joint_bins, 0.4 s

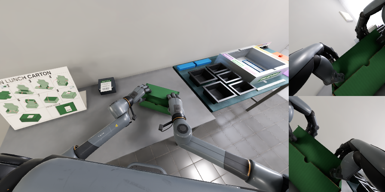R joints 12 51 -63 117 -55 -57 101, 502 -89 921, 68 8 -73, 73 9 68, 37, tips 17 22 123, 26 77 125, 6 74 124, -15 71 121. L joints -4 30 -36 113 -10 -14 33, 538 57 919, 57 -36 -74, -62 40 -67, 40, tips 17 -20 124, 26 -78 124, 6 -76 124, -15 -73 121. Torso joints 697. Base. Head 8 52. Camera 124 11 1444, 61 9 -79, 14 -99 0

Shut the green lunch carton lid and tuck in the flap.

136 133 127 146 175 120 98 100 129 126 128 128 130 128 128 129 128 128 129 128 149 154 115 142 151 89 137 110 128 132 128 128 125 128 128 125 128 128 126 128 128 128 128 128 128 128
